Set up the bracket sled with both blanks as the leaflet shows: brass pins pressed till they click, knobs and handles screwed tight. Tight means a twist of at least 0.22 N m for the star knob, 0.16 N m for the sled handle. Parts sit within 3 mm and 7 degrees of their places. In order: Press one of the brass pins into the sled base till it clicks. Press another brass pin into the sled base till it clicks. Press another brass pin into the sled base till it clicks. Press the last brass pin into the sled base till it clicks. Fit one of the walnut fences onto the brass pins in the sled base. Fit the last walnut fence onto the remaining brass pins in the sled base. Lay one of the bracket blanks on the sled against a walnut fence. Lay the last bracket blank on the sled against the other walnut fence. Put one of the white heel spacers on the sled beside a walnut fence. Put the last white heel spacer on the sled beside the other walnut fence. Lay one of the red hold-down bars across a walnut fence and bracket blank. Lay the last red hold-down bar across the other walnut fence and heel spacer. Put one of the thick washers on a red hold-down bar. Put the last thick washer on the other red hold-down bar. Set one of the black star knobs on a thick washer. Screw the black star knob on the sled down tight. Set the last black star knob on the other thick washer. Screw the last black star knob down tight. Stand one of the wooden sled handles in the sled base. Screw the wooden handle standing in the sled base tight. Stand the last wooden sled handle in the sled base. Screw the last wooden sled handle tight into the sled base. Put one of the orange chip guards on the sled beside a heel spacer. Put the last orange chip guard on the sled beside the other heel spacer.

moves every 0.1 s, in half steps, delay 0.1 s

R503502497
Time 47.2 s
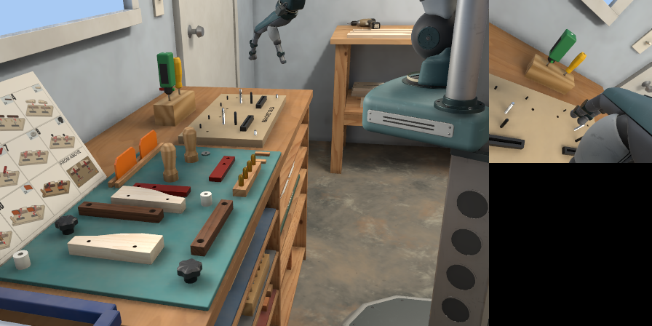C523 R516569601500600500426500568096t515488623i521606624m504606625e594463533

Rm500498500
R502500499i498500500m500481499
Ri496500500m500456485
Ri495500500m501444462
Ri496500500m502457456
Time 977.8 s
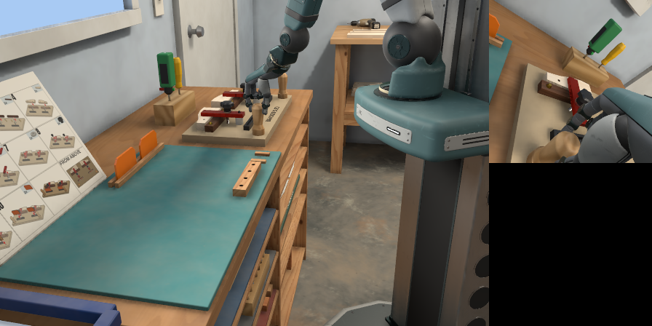C523 R508599572497600501431497572016t511526625i519568626m507545569e563469524

Rt504501499i497501500
Rt501498499i499504500
Rt500496499i499505500
Rt496497500i502503500
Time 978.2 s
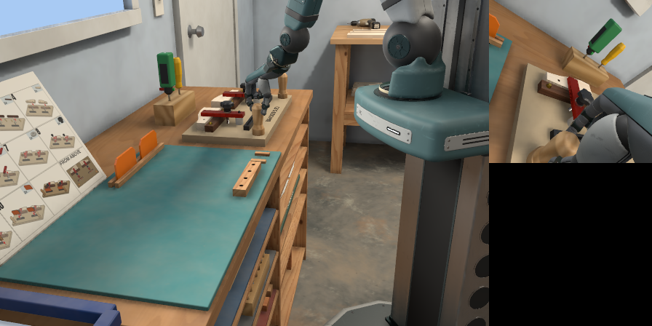C523 R508599572497600501431497572019t516524625i514571626m507545569e563469524

Rt489500500i510500500
Rt482505500i517495500
Rt482509500i518491500
Rt489510500i510491500
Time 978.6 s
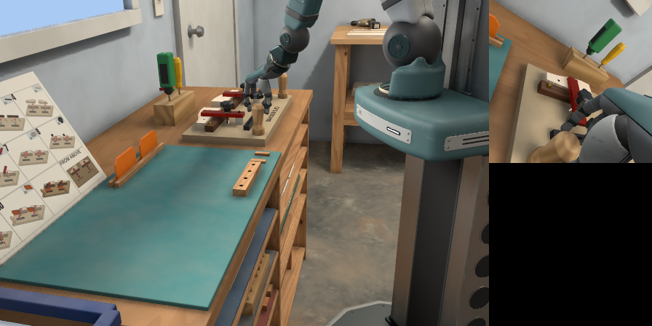C523 R508599572497600501431497572019t503524625i527571626m507545569e563469524

Rt501513500i500488498
Rt511516499i492485496
Rt514517499i491484495
Rt515511500i492488497
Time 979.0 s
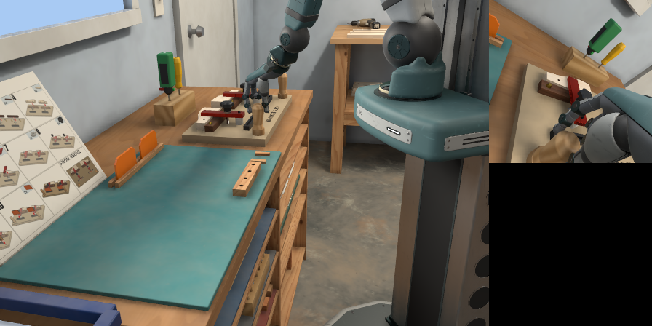C523 R508599572497600501431497572005t498533625i532562625m507545569e563469524

Rt515510499i492488496
Rt516511498i491488495
Rt515513497i491488495
Rt515514496i491487495
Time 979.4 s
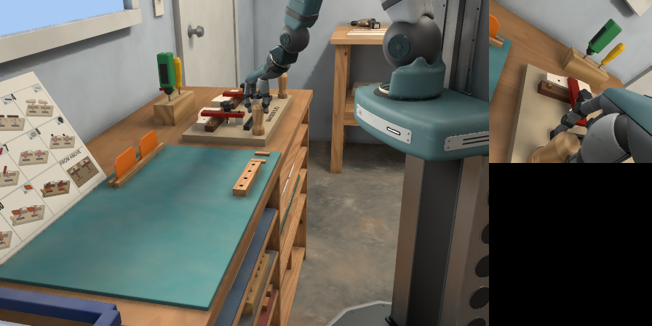C523 R508599572497600501431497572011t502529625i528564626m507545569e563469524

Rt515516495i492487495
Rt514518494i493485495
Rt512519494
Rt509519494
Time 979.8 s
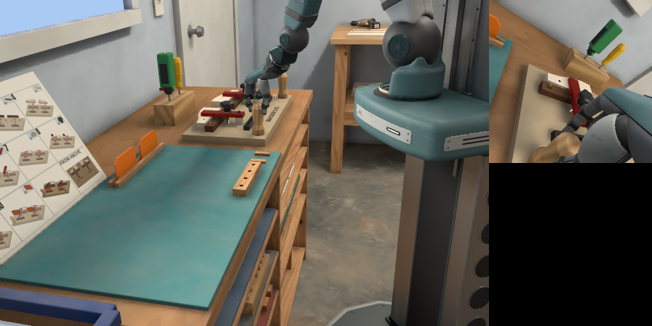C523 R507599572497600501431497572016t512526625i519568626m507545569e563469524

Rt503499500i496503500
Rt503496500i497506500
Rt500496500i498505500
Rt492498500i506502500
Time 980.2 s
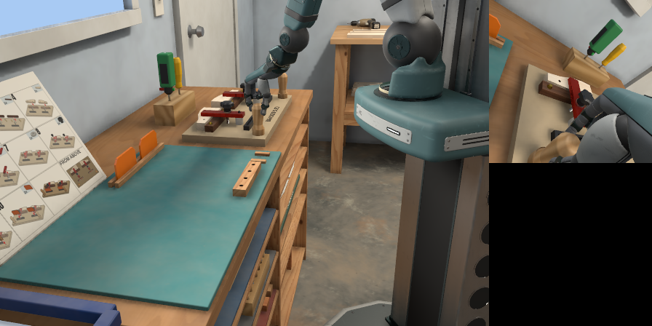C523 R507599572497600501431497572020t516523625i514572626m507545569e563469524

Rt484503500i514497500
Rt481508500i518492500
Rt486510499i514491500
Rt497512499i505489499
